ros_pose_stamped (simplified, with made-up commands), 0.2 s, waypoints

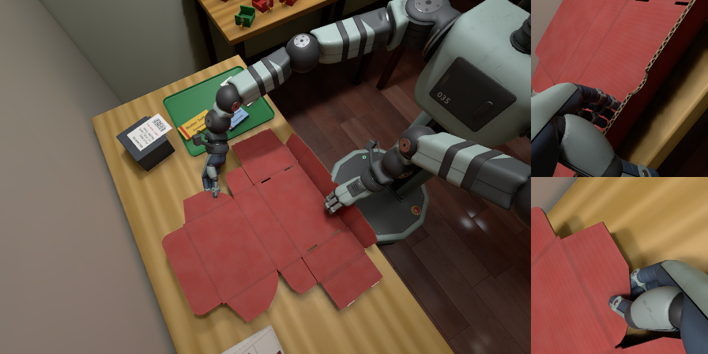R 712 -214 54, 23 96 -18, 57 -28 -77, 0, tips 16 52 99, 18 62 105, 4 56 104, -10 55 101. L 434 -8 33, -3 1 -100, -98 21 3, 69, tips 12 1 104, 18 -82 105, 3 -80 105, -11 -80 102. Base. Camera 731 77 759, -20 -33 -92, -82 57 -3
right_pose: {position: {x: 0.7122, y: -0.2137, z: 0.0536}, orientation: {x: -0.748, y: -0.167, z: -0.281, w: 0.577}}
right_gripper: {position: 0.0000}
right_thumb: {thumb_x: 0.0158, thumb_y: 0.0516, thumb_z: 0.0986}
right_index: {index_x: 0.0177, index_y: 0.0624, index_z: 0.1049}
right_middle: {middle_x: 0.0039, middle_y: 0.0561, middle_z: 0.1043}
right_ring: {ring_x: -0.0105, ring_y: 0.0548, ring_z: 0.1011}
left_pose: {position: {x: 0.4341, y: -0.0081, z: 0.0327}, orientation: {x: 0.628, y: -0.778, z: -0.013, w: 0.008}}
left_gripper: {position: 0.0692}
left_thumb: {thumb_x: 0.0121, thumb_y: 0.0010, thumb_z: 0.1041}
left_index: {index_x: 0.0181, index_y: -0.0817, index_z: 0.1053}
left_middle: {middle_x: 0.0034, middle_y: -0.0800, middle_z: 0.1050}
left_ring: {ring_x: -0.0107, ring_y: -0.0802, ring_z: 0.1022}
base: {forward: 0.0000, left: 0.0000, turn_left: 0.000}

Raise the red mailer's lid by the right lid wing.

right_pose: {position: {x: 0.7121, y: -0.2133, z: 0.0536}, orientation: {x: -0.748, y: -0.168, z: -0.279, w: 0.579}}
right_thumb: {thumb_x: 0.0167, thumb_y: 0.0715, thumb_z: 0.0845}
right_index: {index_x: 0.0173, index_y: 0.0428, index_z: 0.0994}
right_middle: {middle_x: 0.0039, middle_y: 0.0466, middle_z: 0.1003}
right_ring: {ring_x: -0.0105, ring_y: 0.0515, ring_z: 0.1010}
left_pose: {position: {x: 0.4340, y: -0.0059, z: 0.0303}, orientation: {x: 0.627, y: -0.779, z: -0.011, w: 0.006}}
left_gripper: {position: 0.0761}
left_thumb: {thumb_x: 0.0121, thumb_y: 0.0043, thumb_z: 0.1041}
left_index: {index_x: 0.0181, index_y: -0.0849, index_z: 0.1053}
left_middle: {middle_x: 0.0034, middle_y: -0.0825, middle_z: 0.1050}
left_ring: {ring_x: -0.0106, ring_y: -0.0825, ring_z: 0.1022}
base: {forward: 0.0001, left: 0.0000, turn_left: 0.000}
